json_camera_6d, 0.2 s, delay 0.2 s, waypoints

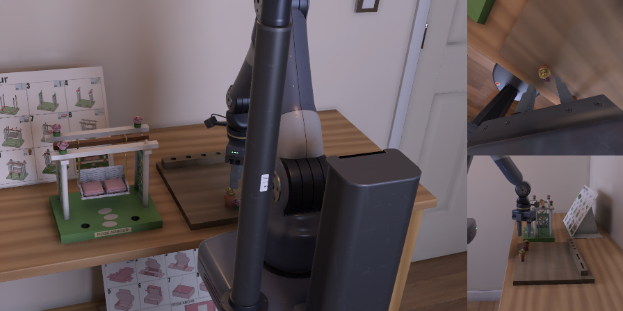R 6 60 1766, -8 87 48, 19 -46 87, 41. Base. Camera 1021, 8 -87 -49
{"arm": {"position": [0.006, 0.060, 1.766], "rotation": [-0.978, -0.160, 0.133, 0.193, -0.461, 0.866], "gripper": 0.041}, "base": [0.000, 0.000, 0.000]}

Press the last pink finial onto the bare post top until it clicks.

{"arm": {"position": [0.017, 0.087, 1.779], "rotation": [-0.987, -0.127, 0.094, 0.143, -0.474, 0.869], "gripper": 0.041}, "base": [0.000, 0.000, 0.000]}
